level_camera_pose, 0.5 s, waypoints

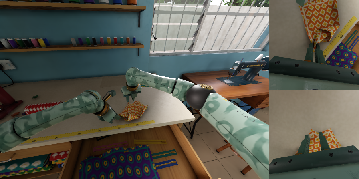R -28 401 455, -11 97 23, 91 0 42, 29. L -96 414 323, 38 86 33, 64 0 -76, 8. Base. Head -10 35. Camera 586, 0 57 82, 100 0 0
R493600364489597523591500542029 L476604331538586533564500424008 B500500500 E500500

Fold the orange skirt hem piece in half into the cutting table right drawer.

R491606364490597523591500542029 L476604331538586533564500424007 E499500
